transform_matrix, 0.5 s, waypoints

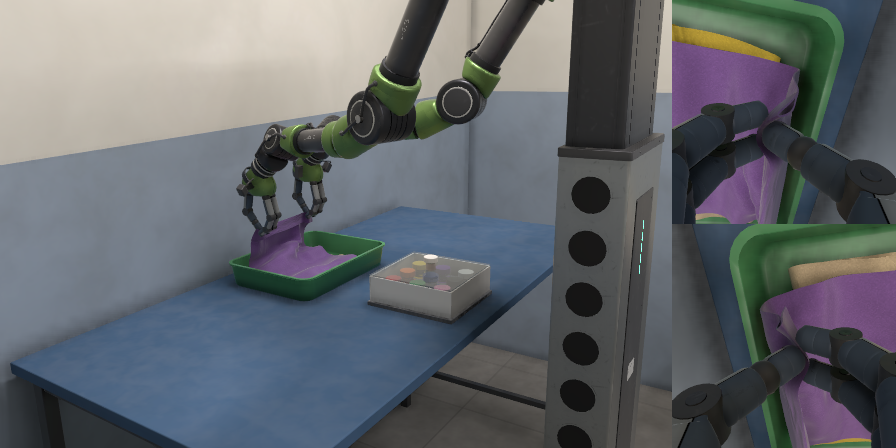R 682 -101 136, 9 1 -100, -100 3 -9, 0, tips 0 4 141, 12 16 145, -12 16 145. L 676 93 137, 10 0 -100, 99 9 10, 0, tips 0 -4 141, 12 -18 145, -12 -18 146. Base. Camera -417 1225 555, 58 -77 -26, -80 -59 -3
right matrix: -0.026 -0.995 0.094 0.682 -1.000 0.027 0.005 -0.101 -0.008 -0.094 -0.996 0.136; gripper: 0.000; thumb: 0.000 0.004 0.141; index: 0.012 0.016 0.145; middle: -0.012 0.016 0.145
left matrix: -0.093 0.991 0.098 0.676 0.996 0.093 -0.001 0.093 -0.010 0.097 -0.995 0.137; gripper: 0.000; thumb: 0.000 -0.004 0.141; index: 0.012 -0.018 0.145; middle: -0.012 -0.018 0.146
base: 0.000 0.000 0.000

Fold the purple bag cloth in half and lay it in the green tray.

right matrix: -0.027 -0.998 -0.060 0.654 -1.000 0.027 0.004 -0.102 -0.003 0.061 -0.998 0.111; thumb: 0.000 0.018 0.132; index: 0.012 0.003 0.139; middle: -0.012 0.002 0.140
left matrix: -0.094 0.994 -0.057 0.648 0.996 0.094 -0.002 0.093 0.003 -0.057 -0.998 0.111; thumb: 0.000 -0.019 0.132; index: 0.012 -0.003 0.140; middle: -0.012 -0.002 0.140
